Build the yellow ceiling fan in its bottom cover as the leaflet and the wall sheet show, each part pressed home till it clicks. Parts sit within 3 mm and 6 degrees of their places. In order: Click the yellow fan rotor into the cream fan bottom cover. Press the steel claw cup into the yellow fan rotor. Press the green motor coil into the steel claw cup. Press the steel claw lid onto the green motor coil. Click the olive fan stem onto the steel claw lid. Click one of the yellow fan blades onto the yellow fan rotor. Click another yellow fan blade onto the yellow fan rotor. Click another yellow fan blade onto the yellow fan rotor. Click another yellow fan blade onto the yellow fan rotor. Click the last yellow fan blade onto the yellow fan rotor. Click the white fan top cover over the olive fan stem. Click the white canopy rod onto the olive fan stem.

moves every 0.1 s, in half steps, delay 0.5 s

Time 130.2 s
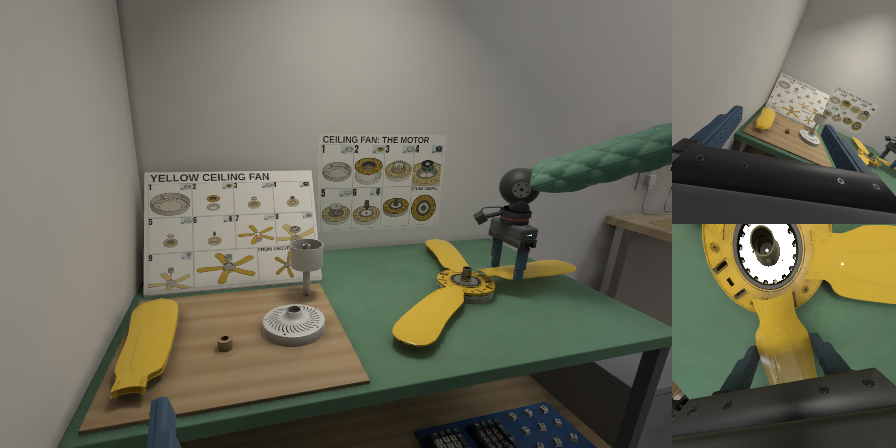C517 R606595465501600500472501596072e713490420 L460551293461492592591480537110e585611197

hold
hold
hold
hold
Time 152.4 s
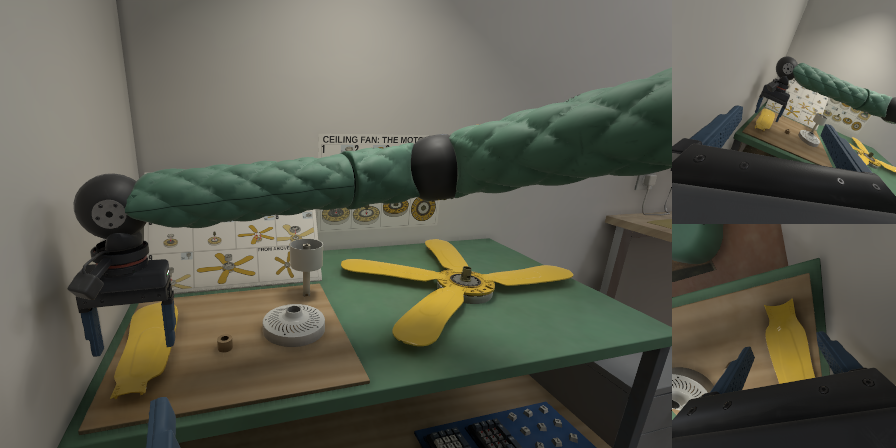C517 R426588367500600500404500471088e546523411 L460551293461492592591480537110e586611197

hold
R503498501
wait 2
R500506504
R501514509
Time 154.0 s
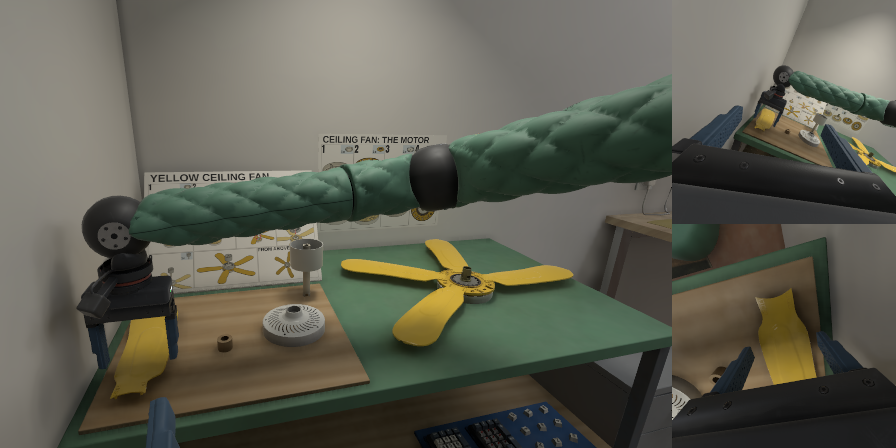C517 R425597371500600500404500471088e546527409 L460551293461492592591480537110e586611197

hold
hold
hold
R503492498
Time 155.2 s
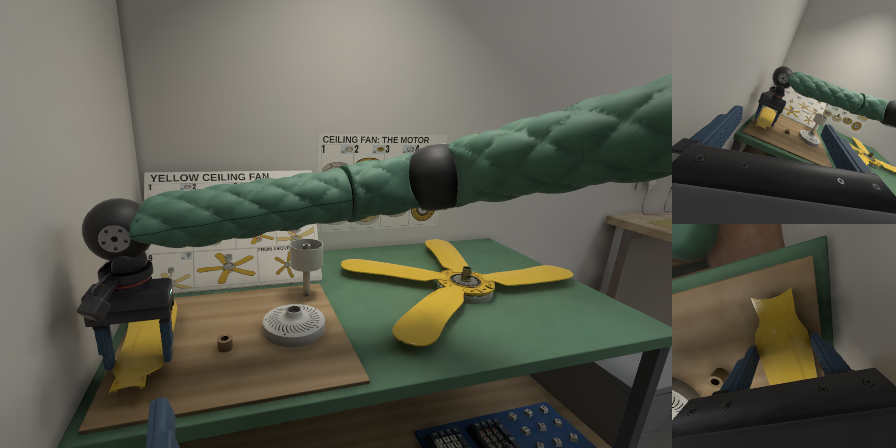C517 R424596371500600500404500471072e546526410 L460551293461492592591480537110e586611197

R508476502500496500500
R524462509500486500500
R542458514500476500500
R555464520500468500500
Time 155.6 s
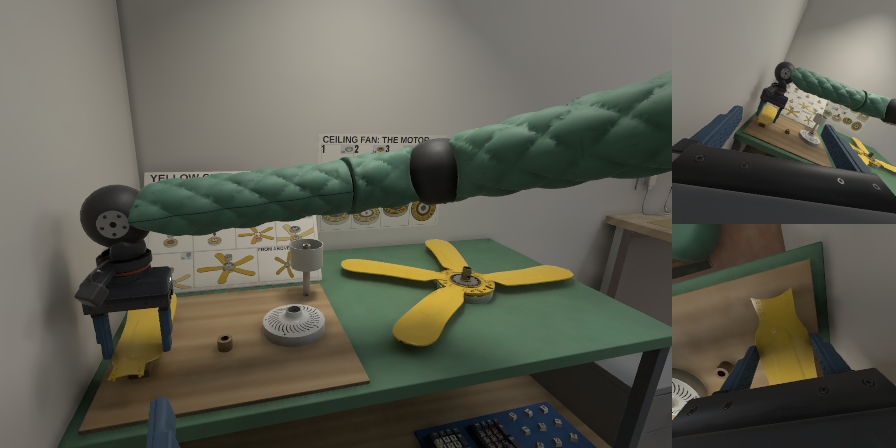C517 R425592371500600500404500471072e546524410 L460551293461492592591480537110e586611197

R562476525500462500500
R567486525500460500500e535486530
R566492523499462498500e533486527
R567496525499460498500e535488526
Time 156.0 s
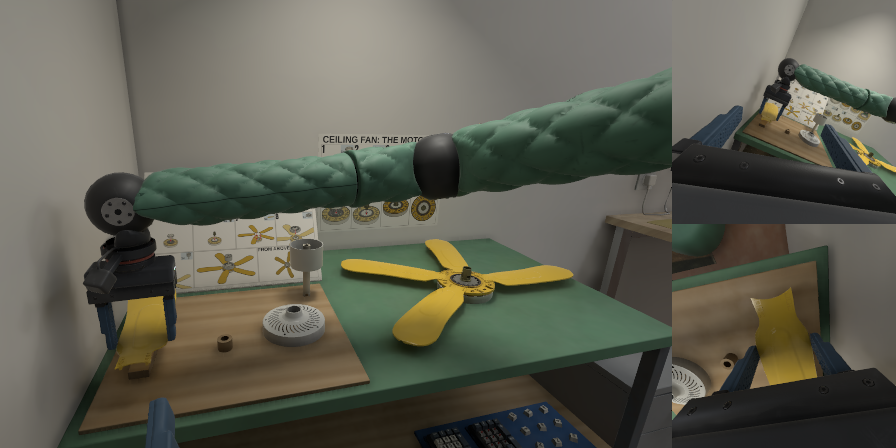C517 R427587372500600500406500465072e548522413 L460551293461492592591480537110e586611197

R565500526500460500500e538494524
R565500526500460500500e537496522
R565500526500460500500e537492522
R567500525499460498500e540490523
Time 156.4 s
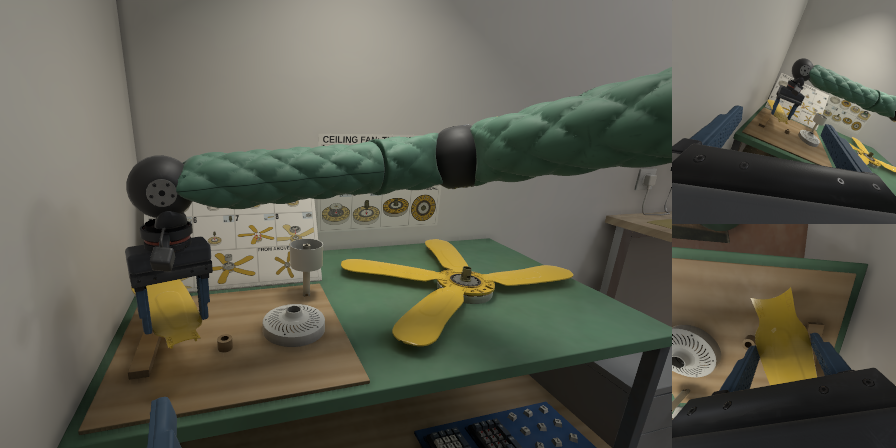C517 R440582377499600501419500441072e558519422 L460551293461492592591480537110e586611197

R565498526499462498500e539488521
R565500526500462500500
R565500526500460500500
R567502525500460500500
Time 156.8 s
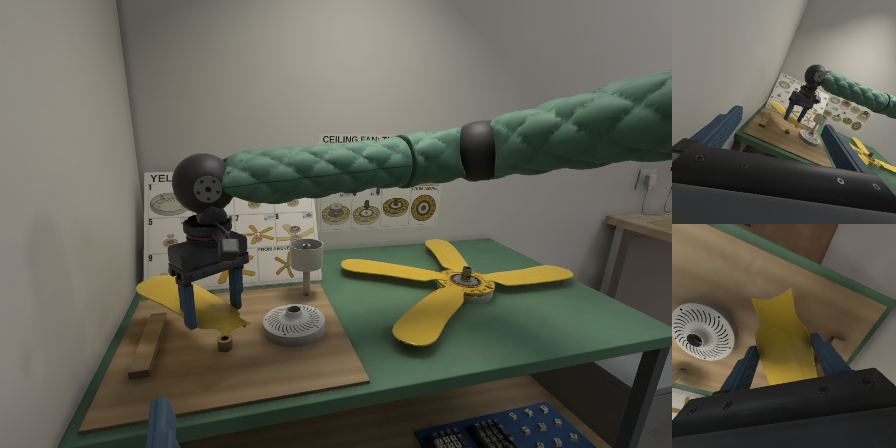C517 R453582382500600500440500420072e570517429 L460551293461492592591480537110e586611196

R566500523500460500500
R567500525500460500500
R565500526500460500500
R565500526499460498500e542484514
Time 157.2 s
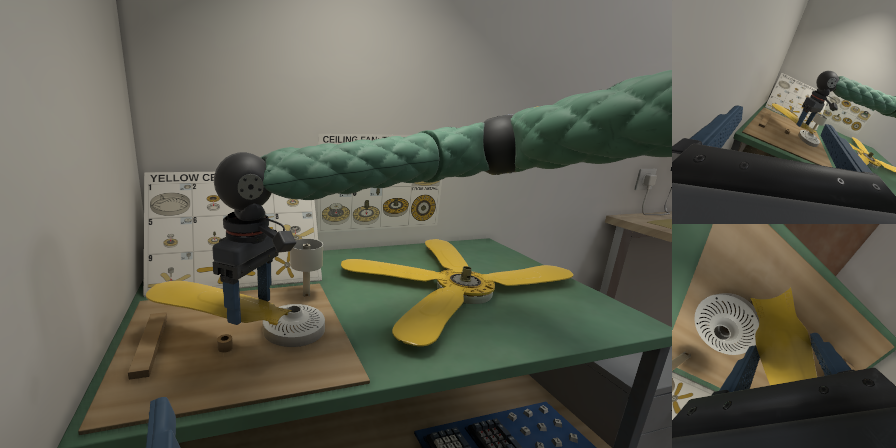C517 R466582387500600500465500406072e583514436 L460551293461492592591480537110e585611196

R567500525499460498500e543484513
R567500525500462500500e545484512
R565502526500462500500
R565500526500460500500
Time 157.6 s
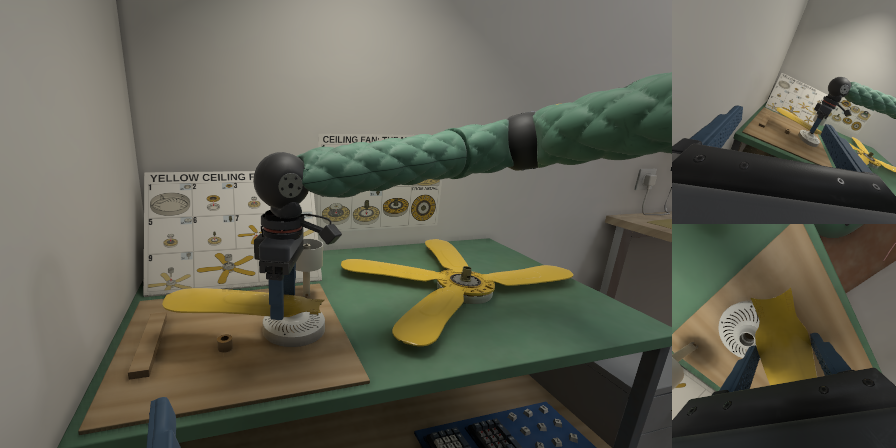C517 R480582392499600500494500400072e596513440 L460551293461492592591480537110e585611196

R568500526500460500500
R565500526500460500500
R565502526500460500500
R565500526500460500500
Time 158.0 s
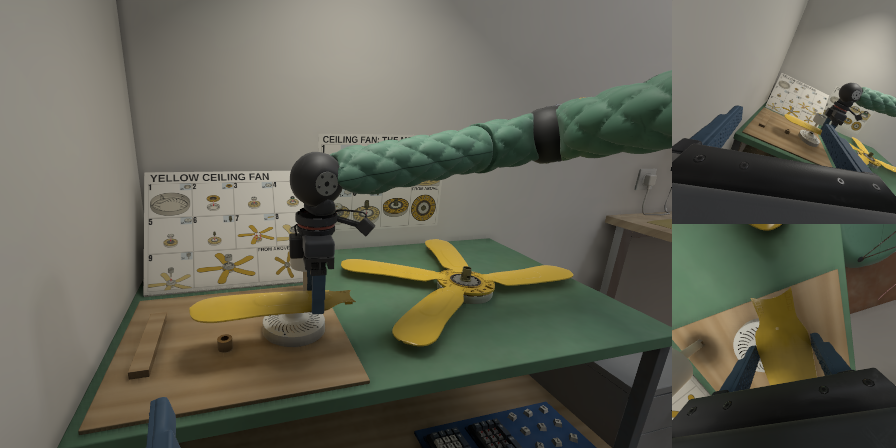C517 R493582397500600500522500402072e609509444 L460551293461492592591480537110e585611196

R566500523500462500500e547480504
R567500525500460500500
R568502526500460500500
R567502525499460498500
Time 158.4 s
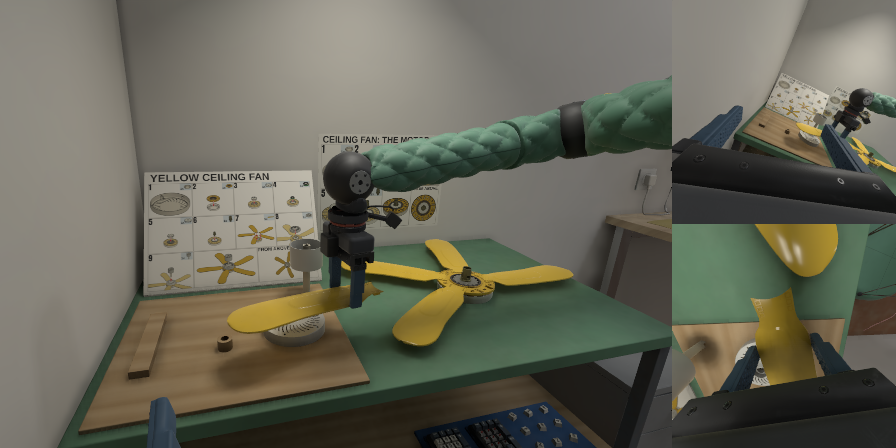C517 R506582403500600500550500413072e623507446 L460551293461492592591480537110e585611196

R564502524499462498500
R565500526500460500500
R567500525500460500500
R567500525500460500500
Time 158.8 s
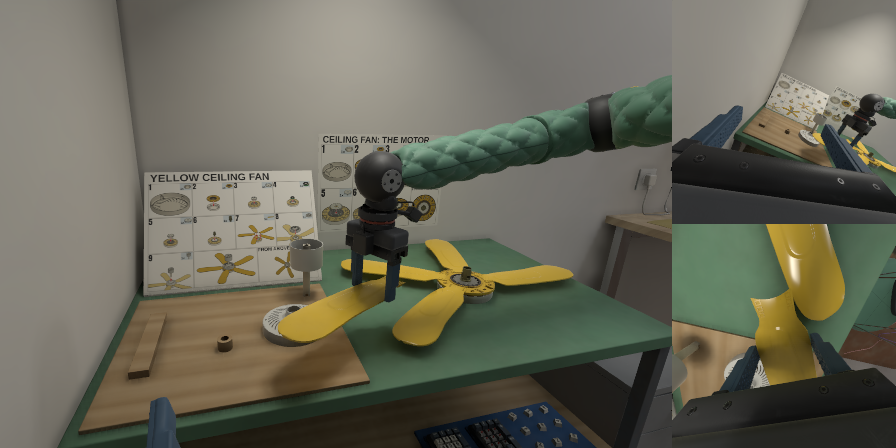C517 R518582407500600500570500428072e637503447 L460551293461492592591480537110e585611196

R564502524498462501500
R565502526498462501500e552484489
R565502526500462500500e549482488
R568500526500460500500
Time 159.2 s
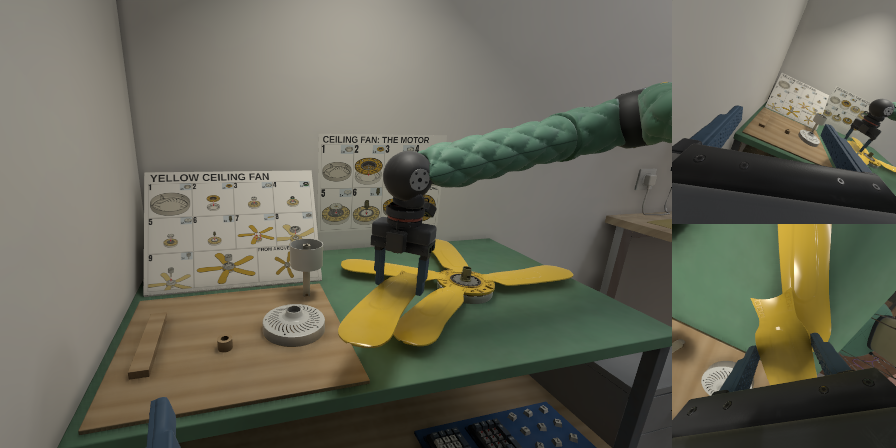C517 R533582413500600500589500455072e651501446 L460551293461492592591480537110e585611196

R564500524500460500500
R565500526500460500500
R565502526500460500500
R565504526500462500500
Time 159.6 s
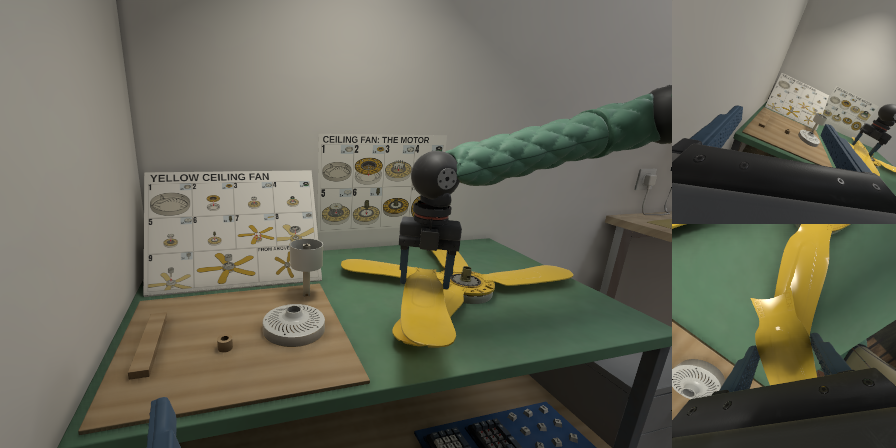C517 R546582418500600499598500482072e666498443 L460551293461492592591480537110e585611196

R567504525500460500500
R567506525500460500500
R567510525500460500500
R560516522500464500500
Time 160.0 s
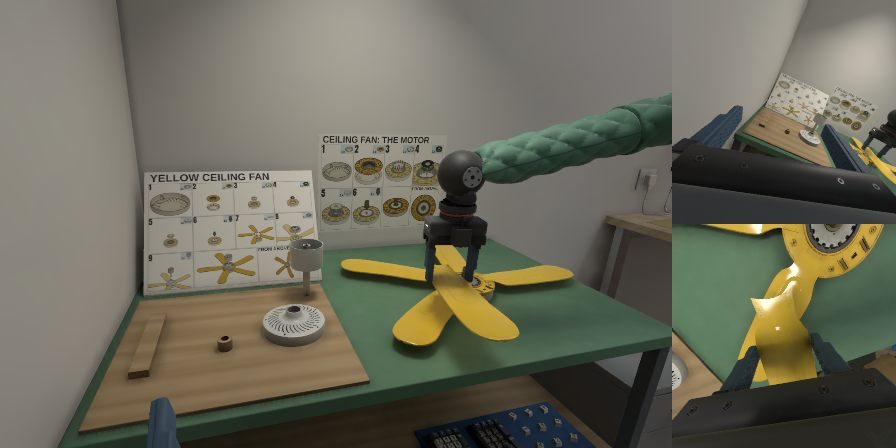C517 R559581424500600499599500511072e680495439 L460551293461492592591480537110e585611196

R551522518500470500500
R533524512500480500500
R519524507500488500500
R509516504
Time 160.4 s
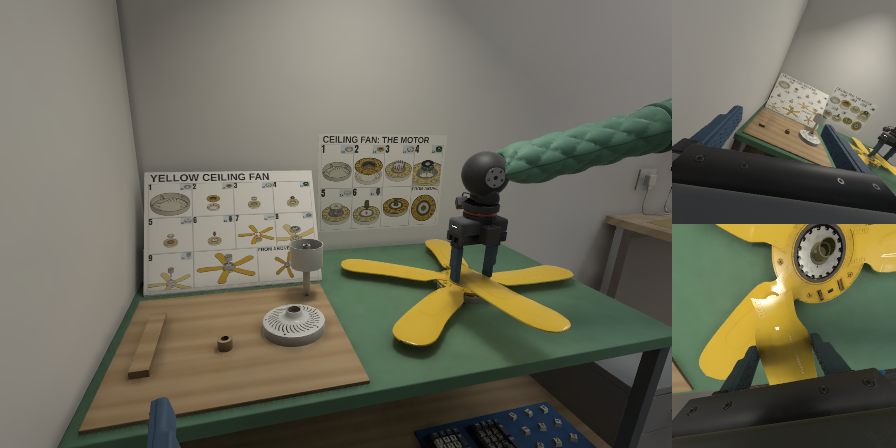C517 R571582428500600500593500536072e693492433 L460551293461492592591480537110e585611196

hold
hold
hold
R514508503
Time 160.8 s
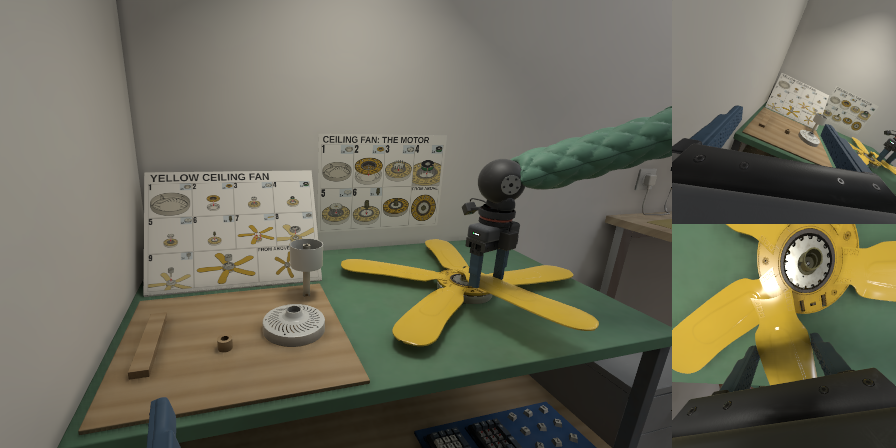C517 R581587432500600500583500556072e701491428 L460551293461492592591480537110e585611196

R528514507
R548524510
R562532513
R557534512
R537530507
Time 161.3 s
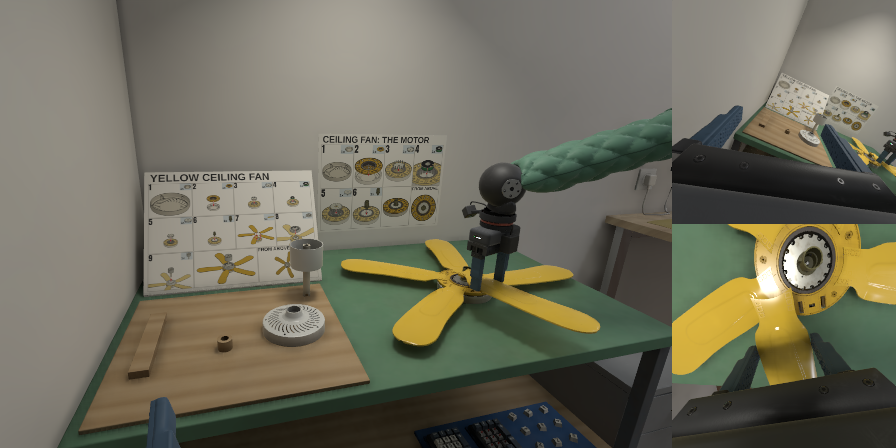C517 R582588432500600500582500557072e701491428 L460551293461492592591480537110e585611196

R518522506
R507518503
R502516499
R503516498
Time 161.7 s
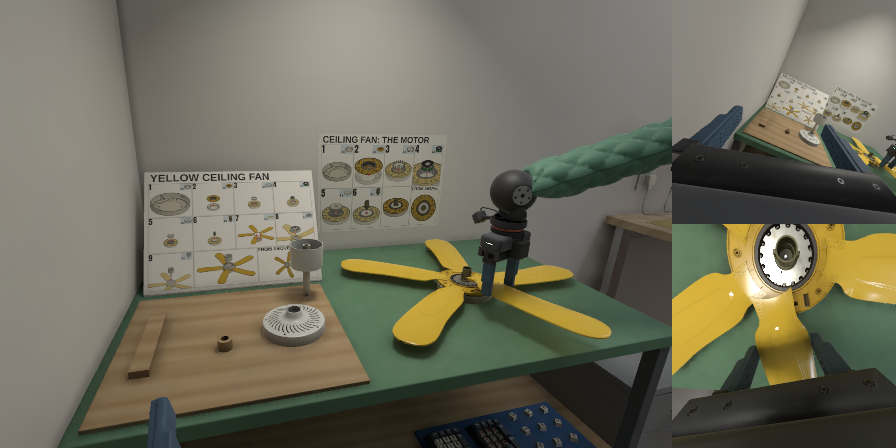C517 R591592434501600500582500557072e707490424 L460551293461492592591480537110e585611196

hold
R503504501
hold
hold
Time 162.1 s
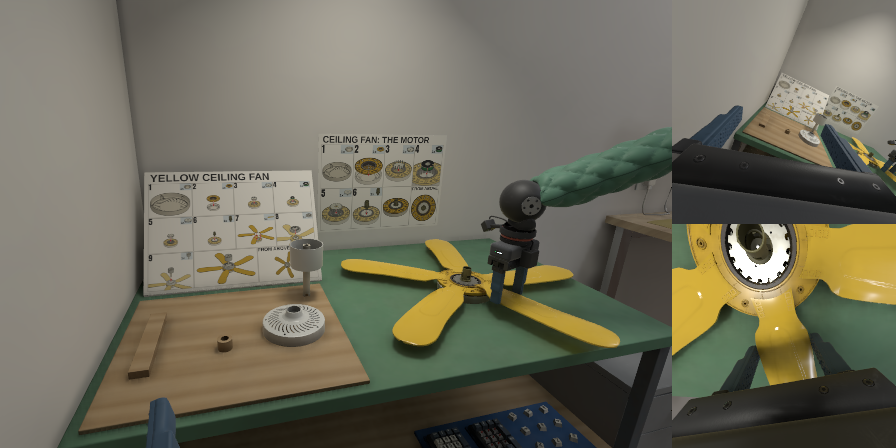C517 R595597436500600500582500557072e709490423 L460551293461492592591480537110e585611196

R503502501498500501514
hold
hold
hold
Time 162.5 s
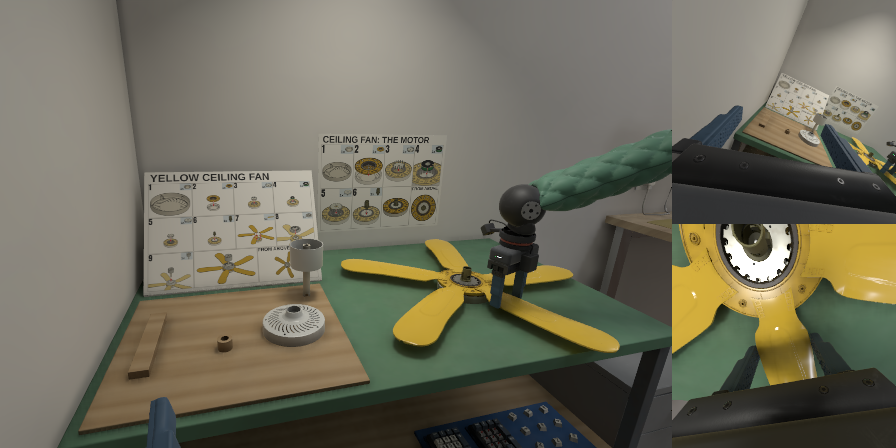C517 R595599435501600500582499557072e709491423 L460551293461492592591480537110e585611196

R503500501
R503492501
R499484503501500502460
R492480514501500502460
R483484529500500500460
